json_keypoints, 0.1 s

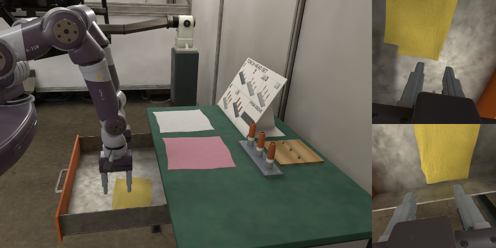R 404 -99 838, 0 0 -100, 100 1 0, 60. L 405 101 829, 0 0 -100, -100 -1 0, 31. Base. Camera 440 -900 1414, 19 89 -41, 98 -19 4
{"right": {"points": [404.1, -98.8, 957.9, 363.8, -99.2, 838.0, 443.8, -98.6, 837.7]}, "left": {"points": [405.4, 100.3, 948.6, 379.7, 100.6, 828.7, 430.7, 101.2, 828.6]}, "base": [0.0, 0.0, 0.000]}

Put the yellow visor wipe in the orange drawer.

{"right": {"points": [404.7, -98.9, 957.6, 364.2, -99.2, 837.7, 444.2, -98.7, 837.4]}, "left": {"points": [421.3, 94.9, 925.4, 402.3, 94.8, 805.3, 440.6, 95.3, 805.4]}}
